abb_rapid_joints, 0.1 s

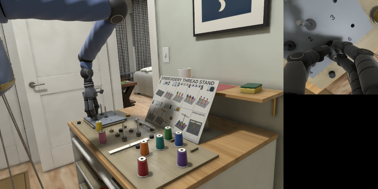R joints 91 2 -118 109 -70 -7 -37, 547 93 60, 1 -13 -99, -61 -79 9, 0, tips 0 -13 176, 15 13 178, -15 5 175. Torso joints 820. Camera 344 -1099 422, 40 89 -21, 90 -42 -8
MoveAbsJ [90.8,2.4,-118.5,109.0,-70.2,-7.2,-37.3], vmax, fine, tool0;
g_MoveTo 0.0;
Set_thumb [0.0,-13.0,176.0];
Set_index [15.2,12.9,178.3];
Set_middle [-15.2,5.3,175.3];
Set_torso [819.9];

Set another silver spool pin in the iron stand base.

g_MoveTo 13.5;
Set_thumb [0.0,-22.0,176.0];
Set_index [15.2,20.9,178.3];
Set_middle [-15.2,16.9,176.8];
